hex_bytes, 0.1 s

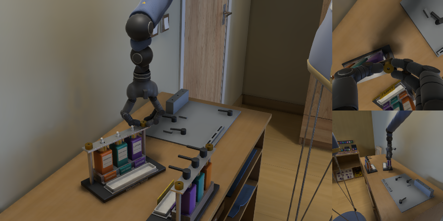R -80 675 1293, 0 100 0, 95 0 30, 16, tips 0 -21 159, 15 18 160, -15 19 161. Base. Camera 841, 0 43 90, 100 -1 0

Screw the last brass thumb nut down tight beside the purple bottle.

8008008007FC8088ACE6F8008297EC8008297F58007E17F6800800800
